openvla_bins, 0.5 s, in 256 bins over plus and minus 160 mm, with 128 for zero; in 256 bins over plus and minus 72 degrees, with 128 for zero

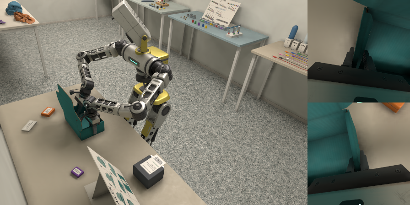R -516 66 1569, -44 86 25, -63 -50 60, 9. L -370 171 1431, -5 83 56, -63 -46 62, 27. Base. Camera 1030, 7 -81 -58

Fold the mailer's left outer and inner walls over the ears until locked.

128 128 128 128 128 128 10 129 126 125 124 129 126 18 128 128 128
